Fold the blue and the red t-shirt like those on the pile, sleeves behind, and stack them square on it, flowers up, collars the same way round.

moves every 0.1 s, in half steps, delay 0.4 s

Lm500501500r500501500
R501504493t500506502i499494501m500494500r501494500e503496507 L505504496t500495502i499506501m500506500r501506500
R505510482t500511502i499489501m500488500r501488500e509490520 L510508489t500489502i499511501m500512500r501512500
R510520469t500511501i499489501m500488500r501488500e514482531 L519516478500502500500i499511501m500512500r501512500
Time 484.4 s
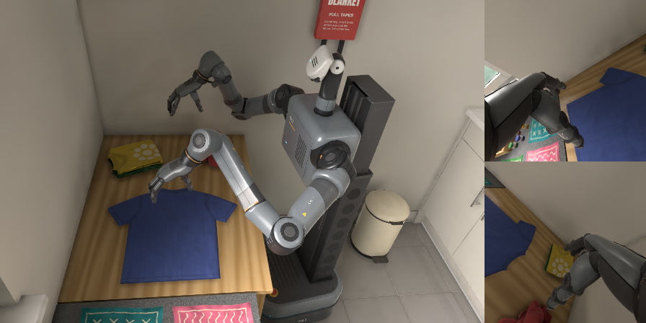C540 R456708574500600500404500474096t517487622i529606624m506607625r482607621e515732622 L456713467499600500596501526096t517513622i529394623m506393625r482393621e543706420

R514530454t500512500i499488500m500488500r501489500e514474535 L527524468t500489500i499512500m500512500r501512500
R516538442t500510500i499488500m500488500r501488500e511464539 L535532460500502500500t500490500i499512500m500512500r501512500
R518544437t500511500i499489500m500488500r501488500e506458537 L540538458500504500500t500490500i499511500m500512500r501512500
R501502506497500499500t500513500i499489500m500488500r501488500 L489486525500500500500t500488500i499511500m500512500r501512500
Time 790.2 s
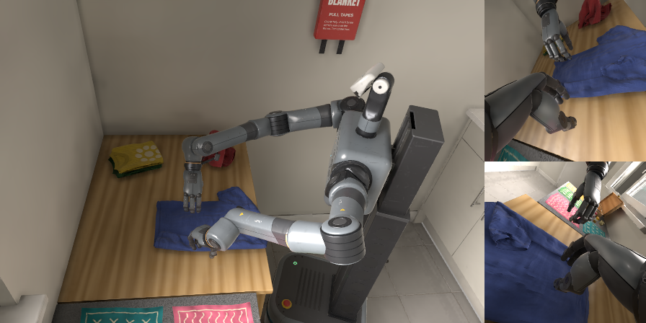C540 R473762498500600500501500400040t517518624i526575625m506575624r485575621e548709563 L486758445500600500560500420040t517481624i526425624m506425625r485425621e567667387

R500500496 L503500497500498500500
hold
hold
L499500498
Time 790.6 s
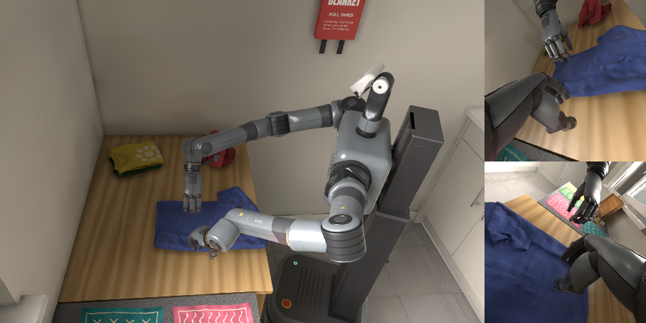C540 R473762496500600500502500400040t517518624i526575625m506575624r485575621e548709561 L486758444500600500560500420040t517481624i526425624m506425625r485425621e567665388

R500500500 L499500498
hold
R500500500 L501498502
hold
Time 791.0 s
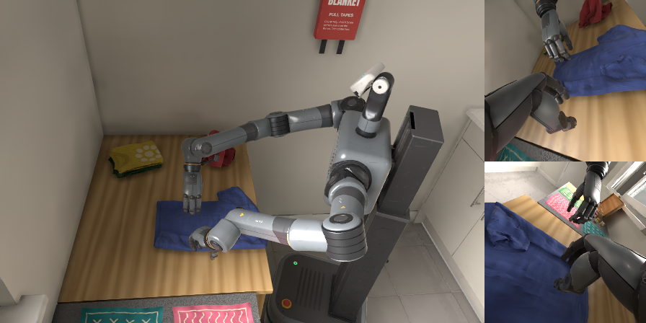C540 R473762496500600500502500400040t517518624i526575625m506575625r485575621e548708560 L486758444500600500561500421040t517481624i526425624m506425625r485425621e568665388

Rt500503500i500498500m500499500r500498500 L500500500t500498500m500501500r500501500
R505500498t500504499r500497500 L495500502r500504500
R515500493503502501500t500510498i500495499m500498499 L490500507t500490499i500504500m500503500
R528502489504506500500t500502500i500497500m500497500 L481500515500502500500t500497500i500502500m500503500
R540502486504508500500t500505499i500496499m500499500 L473500523t500495499i500502500
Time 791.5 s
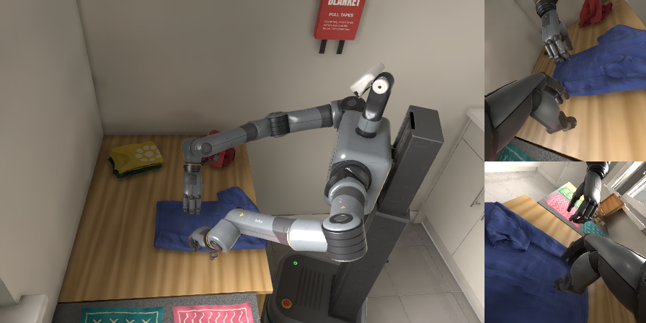C540 R473762496500600500502500400040t517518624i526575625m506575624r485575621e548708560 L486758443500600500561500421040t517481624i526425624m506425625r485425621e568665388

R550504484507510501500t500497500i500500501 L466500526500502500500t500503500i500501500
R555508481510510502500t500498500i500501500m500499500 L461500531500504500500t500502500
R558512482510512502500 L460500533
R559512484507512501500 L460502533498502501500
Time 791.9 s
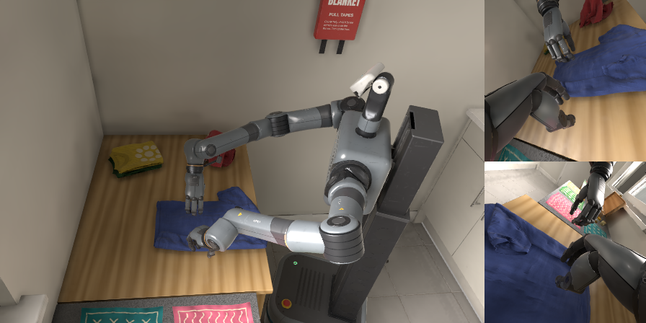C540 R476762494500600502500502400030t517525623i526571624m506573624r485572621e549711564 L484758445500600500561500421032t517475623i526427624m506427625r485429621e566667388

R560516486507510501500 L462502533498504501500
R560522488507506501500 L462502533
R560528488507504501500e511512519 L462504533501502502500
R559532489507506501500 L464504532501502502500
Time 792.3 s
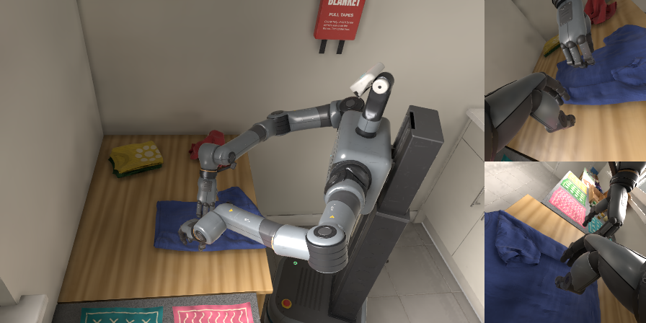C540 R488764491498600508492508401032t517523623i526571625m506572624r485572621e552716573 L476758452500600501559500419032t517477623i526428624m506428625r485429621e559677388

R556532492507506501500 L465504534500504500500
R551532497506506499500 L464504536
R538528511506504499500 L464506541501502502500
R526522528 L463506543499504503500
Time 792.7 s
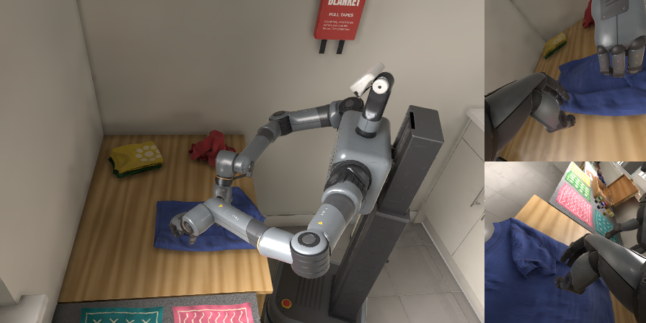C540 R501769488497599514486513402032t517523623i526571625m506571624r485572621e555719579 L467759459500600500557500418032t517477623i526428624m506428625r485429621e551686390

R515516544 L463506550
R506510557500500500500 L467506552500502500500
R498504563 L469510552500504500500
R496502563 L470510551e466518542
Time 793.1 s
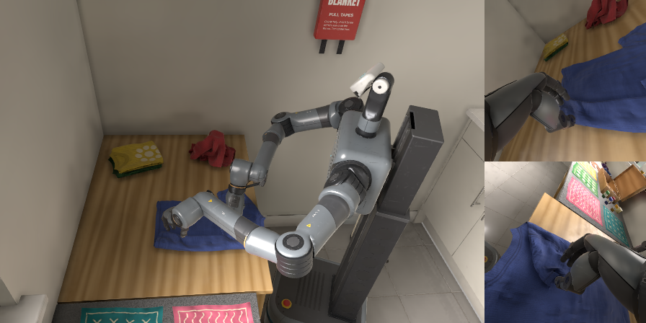C540 R512775488498598518482518403032t517523623i526571625m506571624r485572621e558723582 L459760467500600500555500417032t517477623i526428624m506428625r485429621e543694396

R495494562497500499500 L473510552501502502500e467516544
R497486561493502499500 L477510550501504502500e473516541
R498478558488504499500 L480512548e473518543
R498472558488504499500 L480512548501504502500e477514541
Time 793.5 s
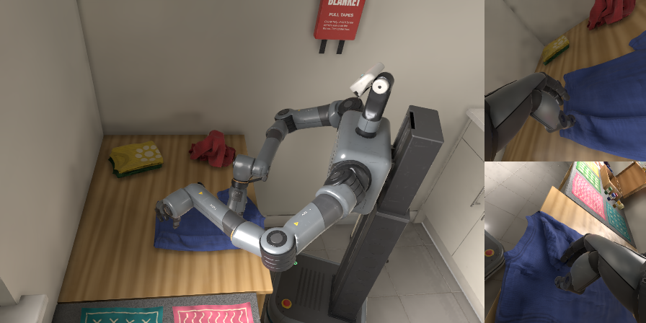C540 R513778500497598519481518403032t517523623i526571625m506571624r485572621e563724591 L452762478501600500553499415032t517477623i526428624m506428625r485429621e535701405

R496476559489504500500 L482512548501504502500
R496484559491504500500 L483512549500504500500
R495490562492504497500 L485514549
R494494564492504497500 L486512550501504502500
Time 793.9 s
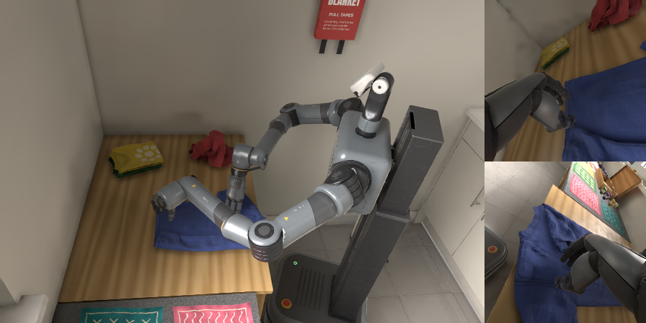C540 R513775513498599513480513403032t517523623i526571625m506571624r485572621e569722602 L446765489500600500551500414032t517477623i526428624m506428625r485429621e528704414

R493496558493504499500 L488512545
R493498552494502501500 L488510541
R495500542496502500500 L490510531500502500500
R496500530497502499500 L493508523
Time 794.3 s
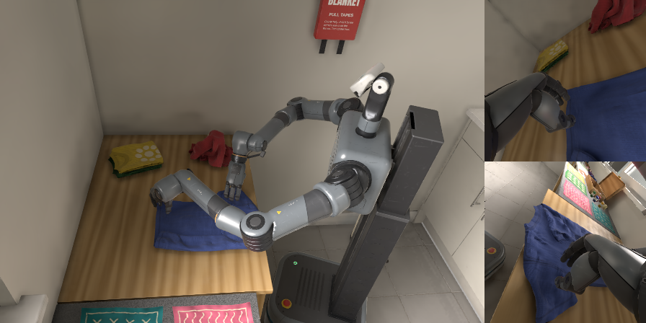C540 R512771526499600506477506403032t517523623i526571625m506571624r485572621e577720611 L442767500501600500549500413032t517477623i526428624m506428625r485429621e523707425

R499498516497500499500 L497504512
hold
R500500500
hold
